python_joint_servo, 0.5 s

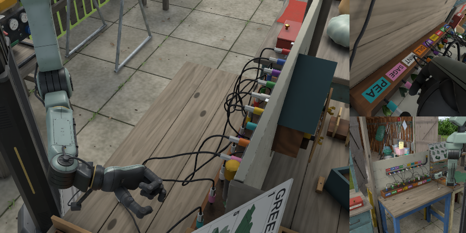R joints 91 20 73 -111 78 3, 287 -622 142, 58 -78 -22, 74 62 -26, 20, tips 22 29 129, 23 84 130, 8 52 89, -14 48 80. Torso joints 764. Base. Camera 163 -1175 980, 21 70 -68, 96 -29 0
arm.servo_j([1.589, 0.354, 1.274, -1.932, 1.353, 0.060])
arm.gripper.move(0.020)
arm.move_thumb(0.022, 0.029, 0.129)
arm.move_index(0.023, 0.084, 0.130)
arm.move_middle(0.008, 0.052, 0.089)
arm.move_ring(-0.014, 0.048, 0.080)
torso.move(0.764)
base.move(0.000, 0.000, 0.000)

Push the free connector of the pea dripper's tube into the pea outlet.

arm.servo_j([1.608, 0.415, 1.291, -2.156, 1.658, 0.687])
arm.move_index(0.022, 0.084, 0.130)
